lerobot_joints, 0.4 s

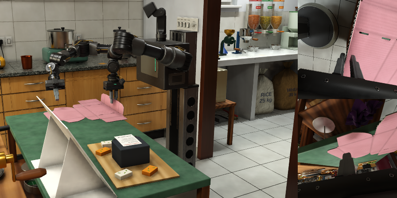R joints 94 31 -107 69 -37 35 64, 677 -140 64, 11 71 -70, -99 15 0, 0. L joints 109 4 -105 120 -69 10 114, 393 39 53, 0 0 -100, 100 -1 0, 15. Torso joints 613. Base. Camera 1227 1936 618, -47 -84 -26, -87 49 0
{"right_j1.pos": 94.0, "right_j2.pos": 30.5, "right_j3.pos": -106.7, "right_j4.pos": 69.5, "right_j5.pos": -36.8, "right_j6.pos": 35.0, "right_j7.pos": 64.1, "right_grip.pos": 0, "left_j1.pos": 109.4, "left_j2.pos": 4.4, "left_j3.pos": -105.3, "left_j4.pos": 120.3, "left_j5.pos": -68.6, "left_j6.pos": 9.7, "left_j7.pos": 114.5, "left_grip.pos": 14, "t1.pos": 612.7, "forward.pos": 0.0, "left.pos": 0.0, "turn_left.pos": 0.0}

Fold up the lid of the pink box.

{"right_j1.pos": 92.9, "right_j2.pos": 37.0, "right_j3.pos": -107.6, "right_j4.pos": 72.6, "right_j5.pos": -32.9, "right_j6.pos": 37.8, "right_j7.pos": 62.8, "right_grip.pos": 0, "left_j1.pos": 111.8, "left_j2.pos": 4.9, "left_j3.pos": -104.3, "left_j4.pos": 123.2, "left_j5.pos": -68.1, "left_j6.pos": 11.2, "left_j7.pos": 117.0, "left_grip.pos": 46, "t1.pos": 612.0, "forward.pos": -0.1, "left.pos": 0.0, "turn_left.pos": 0.0}
